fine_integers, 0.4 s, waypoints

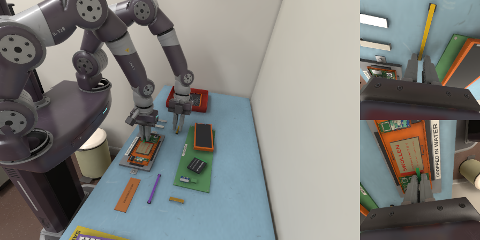R 310 70 33, 1 0 -100, -100 7 -1, 9. L 428 165 27, -2 -26 -97, 100 -8 0, 16. Base. Camera 494 -506 540, -7 82 -57, 99 13 7
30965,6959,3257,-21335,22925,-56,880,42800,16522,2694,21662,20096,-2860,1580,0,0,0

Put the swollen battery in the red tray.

31058,5179,5376,-21333,22914,-69,0,42137,15719,4295,21742,20146,-2727,5186,-21,-16,0
